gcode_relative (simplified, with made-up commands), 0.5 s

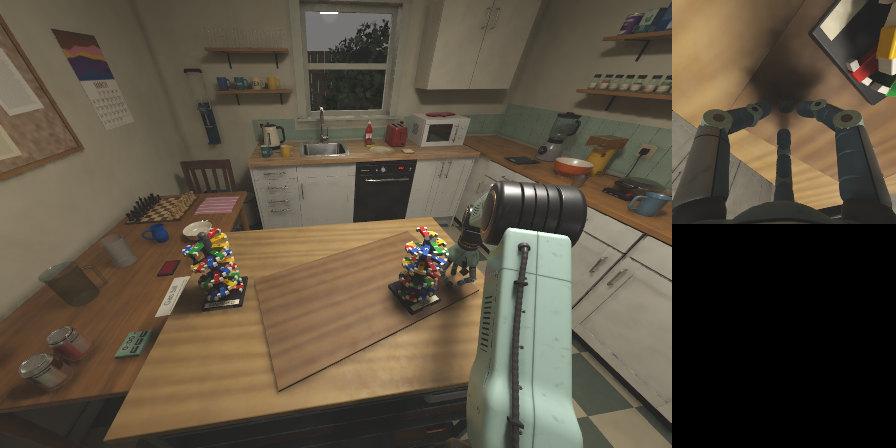R 373 -442 961, 0 -1 -100, 98 18 0, 35, tips 0 -26 147, 22 13 146, -22 13 146. Base. Head -25 35. Camera 50 173 1573, 75 -35 -57, -42 -91 0

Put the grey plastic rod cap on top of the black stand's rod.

G91 G1 X3.3 Y0.9 Z-18.9 A0.0 B0.0 C0.0 S32.6
M100 (thumb) 0.0 3.1 0.3
M100 (index) -2.0 -1.3 0.0
M100 (middle) 1.6 -0.9 -0.2
